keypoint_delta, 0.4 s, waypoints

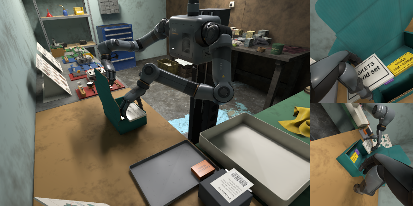R -312 432 1031, -28 94 -19, 56 0 -83, 42, tips 17 17 124, 26 76 125, 6 76 125, -15 76 121. L -140 478 759, -5 100 3, 84 3 54, 90, tips 16 7 123, 28 -98 125, 6 -99 124, -17 -98 121. Base. Camera 597, -2 50 86, 100 5 0

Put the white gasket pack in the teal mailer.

R500500500502500496497500504t500500500i500500500m500500500r500500500 L446500582486500492512501507t501484503i499509502m500504500r500504501 B500500500
